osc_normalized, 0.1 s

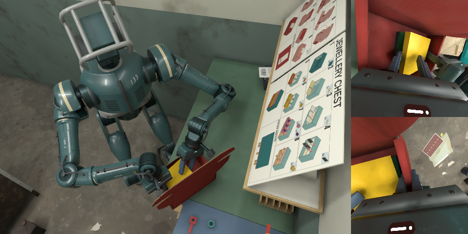R 495 -24 39, 19 2 -98, 13 -99 0, 12. L 471 99 77, 30 -47 -83, 11 -85 52, 41. Base. Camera 882 -36 1041, -56 18 -81, 44 89 -11

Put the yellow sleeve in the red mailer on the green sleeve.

[0.000, 0.000, 0.000, 0.000, 0.000, 0.000, 0.88, -0.003, -0.002, -0.025, 0.065, 0.008, 0.000, 0.08, 0.000, 0.000, 0.000]
